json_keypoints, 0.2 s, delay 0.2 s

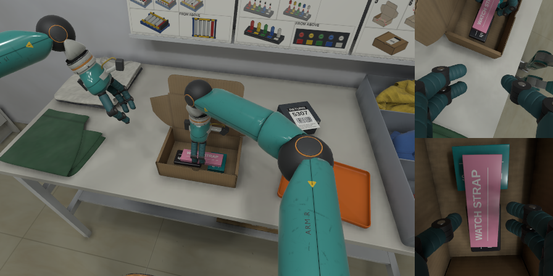R 580 -2 865, 0 -1 -100, -100 -3 0, 52, tips 0 -35 146, 12 34 147, -12 34 147. L 549 200 1029, 1 -43 -90, -94 -32 14, 40, tips 0 29 146, 12 -28 147, -12 -28 147. Base. Camera 124 -123 1477, 64 14 -76, 21 -98 -1
{"right": {"points": [580.3, -1.6, 985.2, 616.1, -1.4, 865.1, 544.3, -3.5, 865.2], "thumb": [0.0, -35.0, 145.7], "index": [11.5, 33.9, 146.8], "middle": [-11.5, 33.7, 146.6]}, "left": {"points": [547.6, 251.7, 1137.1, 520.8, 190.8, 1032.8, 576.9, 209.9, 1024.5], "thumb": [0.0, 29.1, 145.7], "index": [11.5, -27.9, 146.7], "middle": [-11.5, -27.7, 146.7]}, "base": [0.0, 0.0, 0.000]}

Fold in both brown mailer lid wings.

{"right": {"points": [568.2, -37.7, 1068.2, 601.1, -29.6, 948.6, 536.8, -30.3, 948.2], "thumb": [0.0, -30.5, 145.2], "index": [11.5, 30.4, 146.3], "middle": [-11.5, 30.7, 146.1]}, "left": {"points": [547.3, 251.6, 1137.3, 520.5, 190.8, 1033.0, 576.7, 209.9, 1024.7], "thumb": [0.0, 29.2, 145.6], "index": [11.5, -28.1, 146.7], "middle": [-11.5, -27.4, 146.6]}, "base": [0.0, 0.2, 0.000]}
